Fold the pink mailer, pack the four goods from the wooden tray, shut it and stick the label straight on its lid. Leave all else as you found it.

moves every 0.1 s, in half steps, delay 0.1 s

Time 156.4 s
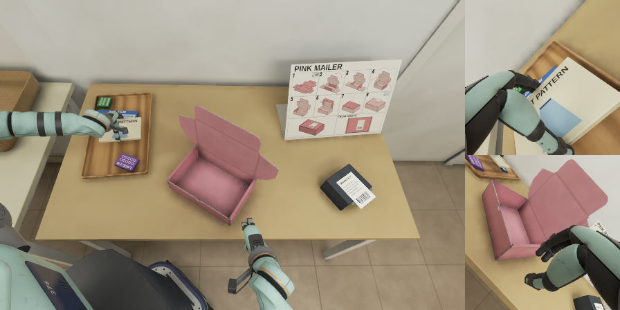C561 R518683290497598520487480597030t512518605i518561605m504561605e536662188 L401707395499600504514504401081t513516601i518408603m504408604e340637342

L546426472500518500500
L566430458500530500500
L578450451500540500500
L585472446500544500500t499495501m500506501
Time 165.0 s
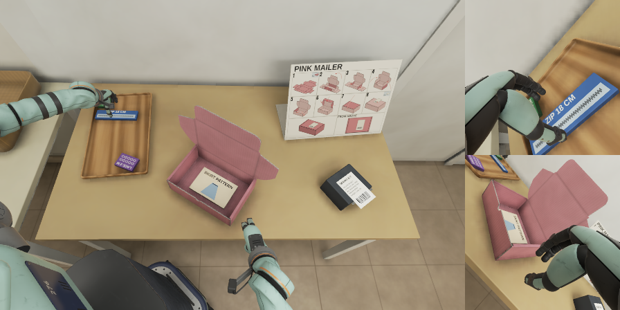C561 R518683290497598520487480597030t512518605i518561605m504561605e536662188 L387713423500600500499500400061t512497605i518424606m503424605e345644343

L499532496
L499520496
L500506497
Lt500496500i500504500m500505500
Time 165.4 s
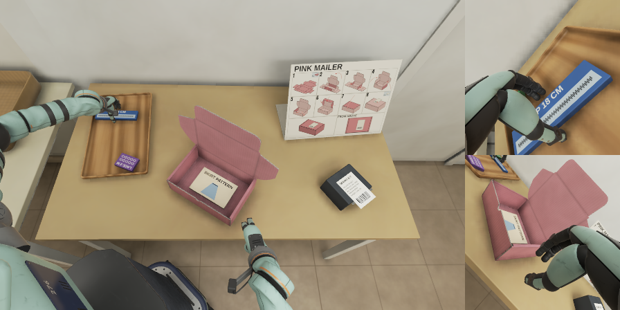C561 R518683290497598520487480597030t512518605i518561605m504561605e536662188 L387719423500600500500500400061t512497605i518424606m503424605e347647343

hold
Li500504500m500505500
Lt500496500i500504500m500505500
Li500504500m500505500
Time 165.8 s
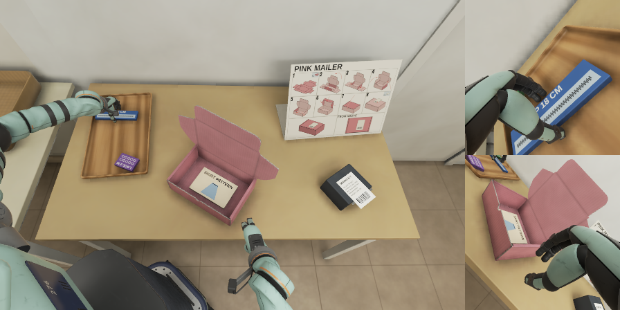C561 R518683290497598520487480597030t512518605i518561605m504561605e536662188 L387719423500600500500500400053t512494605i518428606m504429605e347647343

Lt500496500i500504500m500505500
Lt500496500i500504500m500505500
Lt500496500i500505500m500505500
Lt500501500i500505500m500501500
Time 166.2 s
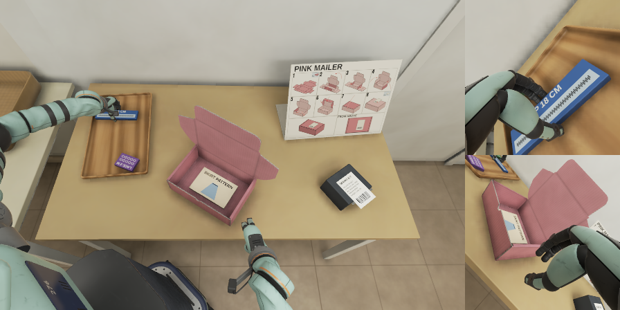C561 R518683290497598520487480597030t512518605i518561605m504561605e536662188 L387719423500600500500500400044t513490605i518433606m504435606e347647343

Li500505500
Lt500498500i500501500m500502500
Lt501491499i500503499m500503499
Lt501485499i500506499m500505499
